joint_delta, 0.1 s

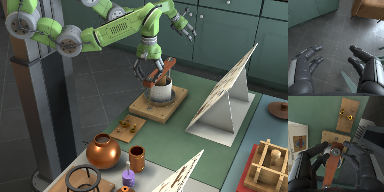R joints -33 -11 61 63 60 -150 -101, 433 25 1004, 1 -1 -100, -97 -26 -1, 37, tips 18 -27 146, 18 26 147, -18 27 146, -18 -26 146. L joints 60 -19 53 60 18 -64 107, 348 665 928, 32 56 -77, 87 -50 0, 69, tips 19 43 147, 18 -43 146, -18 -42 147, -18 43 146. Torso joints 825. Base. Camera 950 -974 1676, -39 73 -56, 88 48 1

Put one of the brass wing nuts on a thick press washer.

R510462555493524471543499t500501500i500499500m500499500r500500500 L500499501501500500500501t500501500i500500500m500500500r500500500 B500500500
